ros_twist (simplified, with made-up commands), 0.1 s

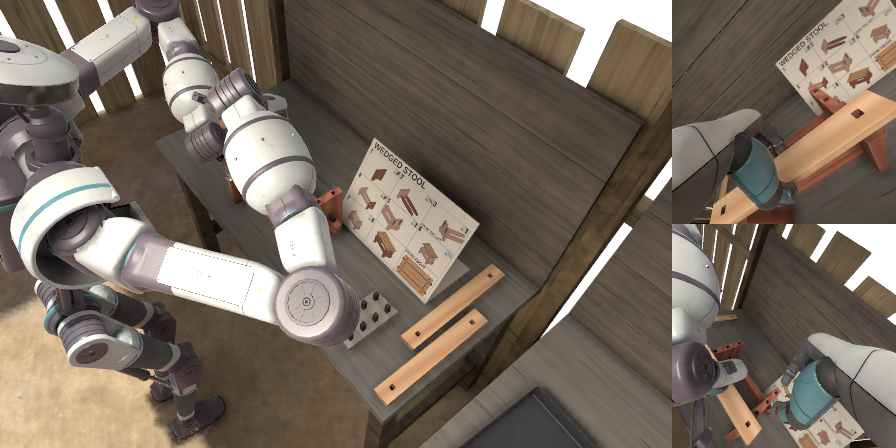R 483 -143 480, 1 0 -100, 91 42 0, 16, tips 21 32 153, 23 84 155, 8 54 93. L 487 -12 227, 0 13 -99, -100 -2 0, 47, tips 21 -25 153, 30 -91 154, 5 -92 154. Base. Camera 52 -949 1323, 37 48 -79, 79 -62 0

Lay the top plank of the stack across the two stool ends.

right_twist: {linear: {x: 0.000, y: 0.000, z: 0.000}, angular: {x: 0.00, y: 0.00, z: 0.00}}
right_gripper: {position: 0.016}
right_thumb: {thumb_x: 0.000, thumb_y: 0.000, thumb_z: 0.000}
right_index: {index_x: 0.000, index_y: 0.000, index_z: 0.000}
right_middle: {middle_x: 0.000, middle_y: 0.000, middle_z: 0.000}
left_twist: {linear: {x: 0.003, y: 0.002, z: -0.024}, angular: {x: 0.00, y: 0.00, z: 0.00}}
left_gripper: {position: 0.032}
left_thumb: {thumb_x: 0.000, thumb_y: 0.000, thumb_z: 0.000}
left_index: {index_x: 0.000, index_y: 0.000, index_z: 0.000}
left_middle: {middle_x: 0.000, middle_y: 0.000, middle_z: 0.000}
cmd_vel: {linear: {x: 0.000, y: 0.000}, angular: {z: 0.00}}
